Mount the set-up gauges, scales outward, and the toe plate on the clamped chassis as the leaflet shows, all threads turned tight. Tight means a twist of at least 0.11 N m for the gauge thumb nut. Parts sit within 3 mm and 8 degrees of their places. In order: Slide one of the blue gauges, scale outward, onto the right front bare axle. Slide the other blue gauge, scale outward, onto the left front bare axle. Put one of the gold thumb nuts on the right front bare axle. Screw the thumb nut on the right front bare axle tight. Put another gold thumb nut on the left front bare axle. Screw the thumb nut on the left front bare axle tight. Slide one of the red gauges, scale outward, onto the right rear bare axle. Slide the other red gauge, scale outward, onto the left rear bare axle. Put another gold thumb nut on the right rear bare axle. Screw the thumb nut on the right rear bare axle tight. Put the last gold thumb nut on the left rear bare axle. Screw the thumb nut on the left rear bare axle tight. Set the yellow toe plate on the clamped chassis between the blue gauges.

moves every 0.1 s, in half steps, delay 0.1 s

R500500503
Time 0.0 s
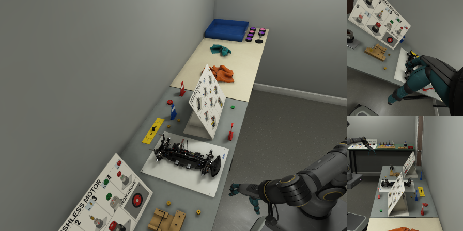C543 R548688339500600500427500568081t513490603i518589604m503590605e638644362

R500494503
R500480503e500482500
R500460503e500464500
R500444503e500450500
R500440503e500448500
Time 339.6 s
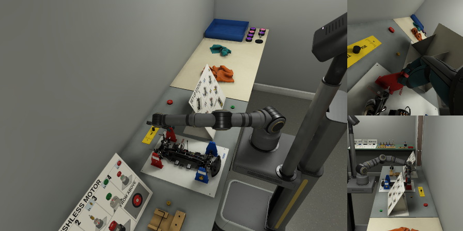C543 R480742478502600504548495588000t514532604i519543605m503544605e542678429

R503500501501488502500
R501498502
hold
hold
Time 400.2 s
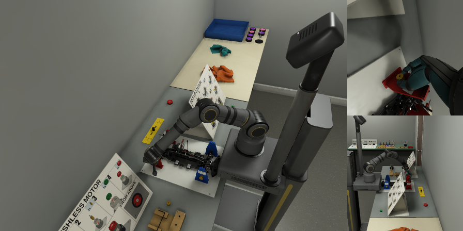C543 R459754429535586539410519539005t513527604i517552605m506537558e525664430

R515502490542496608500t503519492m500500497
R512506492539494601500
R511508495535494588500
R507508497529496570500t503515495i498483493m500500499
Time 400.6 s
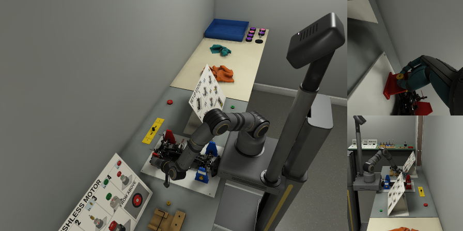C543 R460754429476574563422446533005t513527603i518552605m506537555e533665407

R502504499513496532500t501505499i499494498
R496498502497498493500t500499500i501500500m500500501
R492494502480498458500t500499500i501501500
R488492503473498438500t500499500i501502500
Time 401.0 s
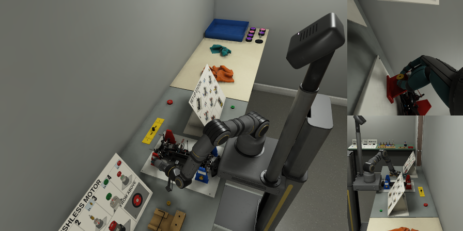C543 R460754429472571564425442532008t512525604i518554606m506537555e532667405

R488492503467500421500t500498500i501502500
R489492505462500412500t501497500i502503500
R487494506459500404500
R486496509455498400500t500502501i496501500m500500507
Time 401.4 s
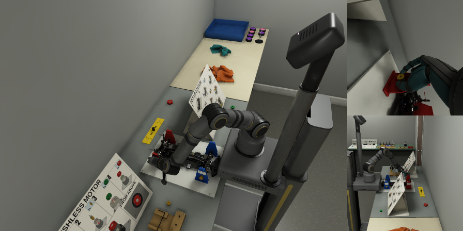C543 R460754429508587549409486539012t512523604i519556606m506537556e532659416

R486500509456498403500t500504501i493498500
R491504509459498413500
R494506507468498433500t500503500i498495500
R498504505479498455500t500505498i500495498m499500500
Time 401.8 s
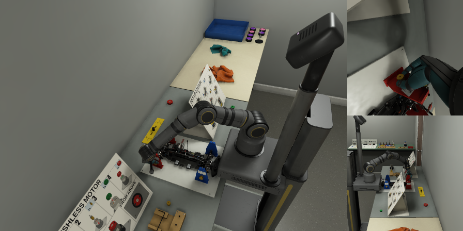C543 R459754429559576527420550534008t513525605i513555606m506537563e521673433

R502500504496498491500t501513495i502487495m500500497
R506496499512500525500t502521492i503481492
R509490496527500562500t502521492i503481492m500500497
R513490494538500588500t502521492m500500497e562386435
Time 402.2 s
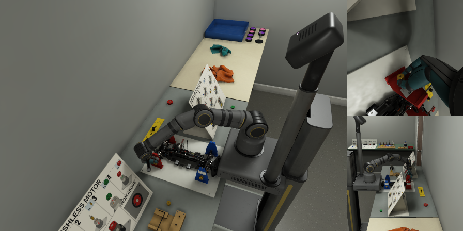C543 R459754429553579530417542536005t512527604i513552605m506537560e523669432

R514492493543500606500i504481492e567412399
R514496491544498612500t503521492m500500497
R514500491542498608500
R512504492541496600500
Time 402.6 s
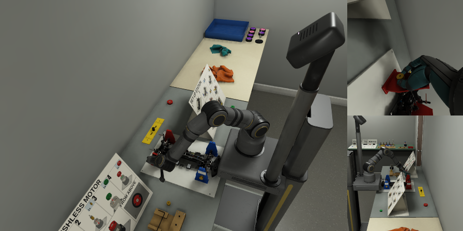C543 R460754429505586550410482539005t513528604i517553605m505537557e531658419

R509506496535496588500i499480491m500500498
R505506497529496570500t502515494i498483493
R500502500514498533500t501505499i500495499m500500499
R496498502498500492500t501500500i504501501m500500501
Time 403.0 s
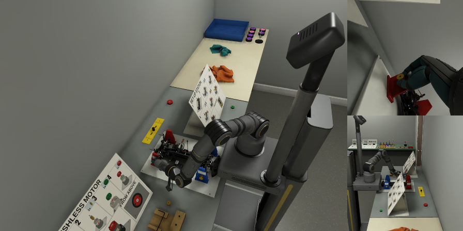C543 R460754429465567566430434529005t512527604i513552605m505537555e533669402

R493494503482500458500t501500500i504502501
R488492503474500435500t500500499i502502500
R487490506468500422500t500499500i501502500
R486490504463500413500t500498500i501503500
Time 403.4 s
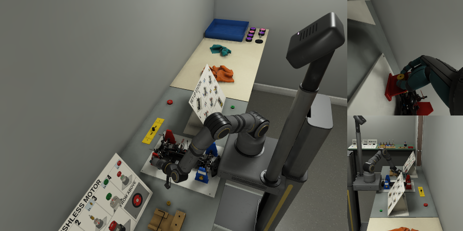C543 R460754429484579559417458535009t513524604i517555605m505537556e533664407

R487494506459500404500t500498500i501501500
R487498506457498399500t500502500i497500500m500500507
R488502508456498402500t500504500i494498500
R491504509458498411500i495497500
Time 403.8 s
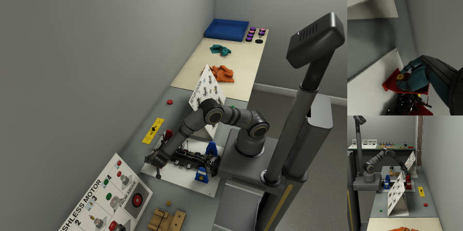C543 R459754429534586538410518539010t513524604i516556606m505537559e529660424

R494506507467498431500i498495500
R499504507479498455500t500505499i500495498
R502500504496500491500t501513496i502487495m500500497
R507496501512500525500t502521492i504480492e518450505
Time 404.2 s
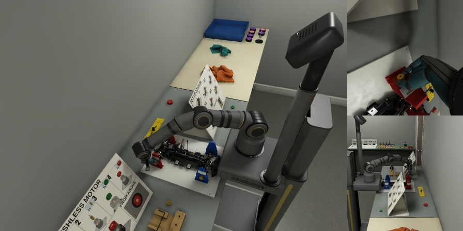C543 R459754429565572524425558531007t513526604i513554605m505537562e520676433

R509492496527500562500i504481492
R512490492538500588500t502521492i503480492m500500497
R514494491543498606500
R514498491547498613500m500500497
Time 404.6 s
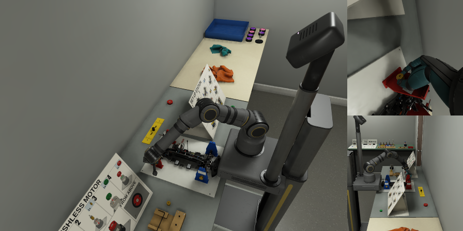C543 R459753429534586538410519539005t513528604i516552605m506537558e525664430

R514502493543498610500
R511504495539496601500t503521492m500500497
R508508498535496588500
R506508499530496572500
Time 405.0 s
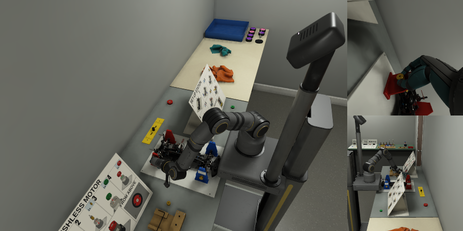C543 R460754429480577560419452535005t512528604i515552605m506537555e532662412

R503506501520498546500t504521491m500501498
hold
hold
hold
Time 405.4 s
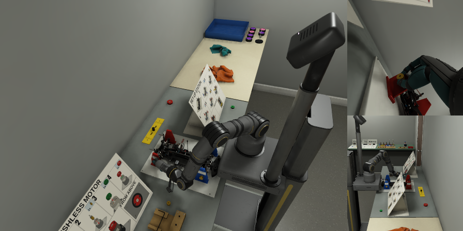C543 R461754429461563567434430527005t513528604i515553605m506538553e531672403

R495498503496500486500t503516494i501485494
R491496504488500470500t501505499i500495499
R488494503479500450500t500499500i500501500
R486492504474500435500t500499500
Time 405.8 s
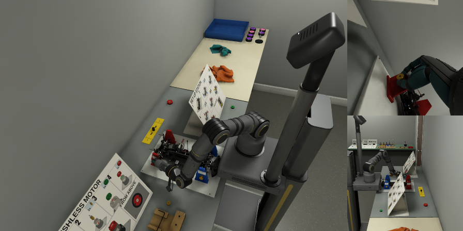C543 R461754429468569565427438530007t513527604i515553605m506538553e531669405

R485492505467500421500t500499500i500502500
R485492505462500412500t500499500i500502500
R486494507459500404500t500495500i500504500m500499502
R486496509456498399500t500499500i498498500m500498510
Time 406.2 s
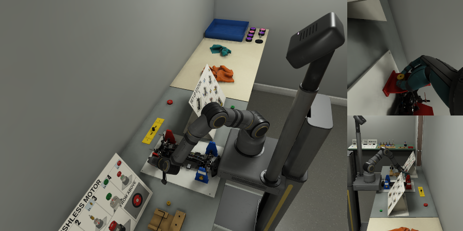C543 R460754429514587547408494539011t513524604i515557605m506538553e530659422

R488500508456498403500
R491502509459498413500t500501500i498496500
R494504507468500433500t500502500
R498504505479500457500t501509498i501492497m500501499
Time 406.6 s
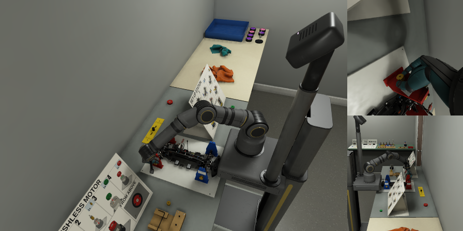C543 R459754429556578528418546535010t513523604i513554606m506536562e523668432

R504500503496500491500t502517495i503484494m500500497
R506496499512500525500t502521492i504479491
R509492496527500562500m500500497
R512492492538500588500m500500497e561388438
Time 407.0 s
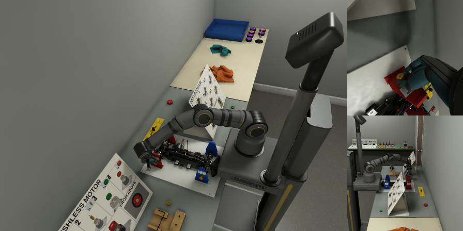C543 R459754430553579530417543536004t513527603i516552605m506536559e522669433

R515494490543498606500
R515498490547498613500t503519493m500500497
R514502491543496610500
R512506492540496603500
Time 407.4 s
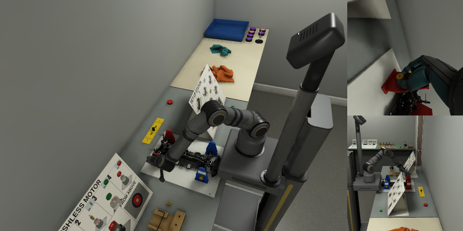C543 R460754429506586551410482539004t513527604i516552605m506536556e531659420

R509508496535494588500t504519493m500500498
R505508497528496569500t503515495i500484494
R500504500513496532500t501505499i499495499m500501500
R496500502497498493500t500499500i501500500m500500501
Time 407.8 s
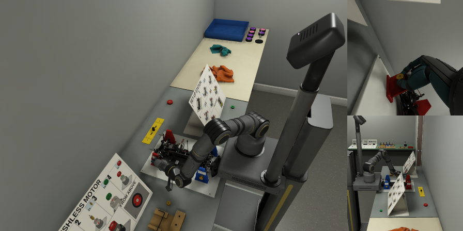C543 R461754429466566567430435529005t513527604i516552605m506536554e533669404

R491494504480498458500t500499500i501501500
R489492505472500436500t501499500i501502500
R487492506467500421500t501498500
R486492504463498413500t500497500i500503500
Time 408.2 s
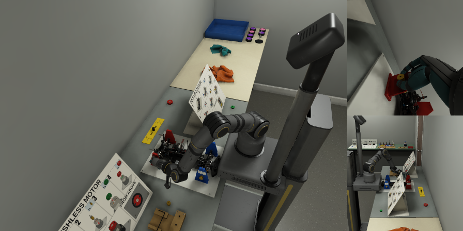C543 R460754429485580559417458536009t512524604i516554605m506536555e533664408

R487494506459498404500i501501500
R488496508455498400500t500502500i497500500m500500507
R488500508456498403500t500504500i496498500
R491504509459498413500i496497500
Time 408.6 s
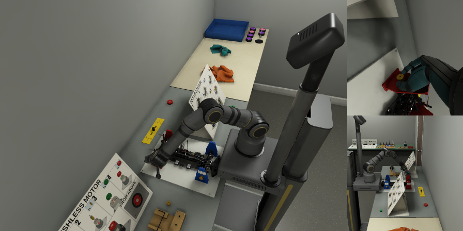C543 R459754429534586538410519539010t513523604i515556605m506536559e528660425

R494506507468498433500t500503501i499496500
R498504505479498455500t501504499i501495498
R504500503496500491500t501513496i502487495m500500498
R506496499512500525500t502521491i504480491m500500497
